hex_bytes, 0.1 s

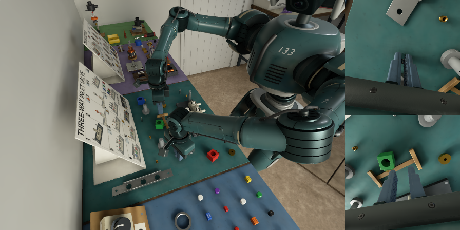R -70 538 568, 1 100 0, -8 1 100, 21. L 9 595 362, 0 100 0, -64 -1 77, 7. Base. Camera 617, -2 71 70, 100 3 0

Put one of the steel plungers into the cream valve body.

9157FC85080380595BCF7800800800800800800F65800800800
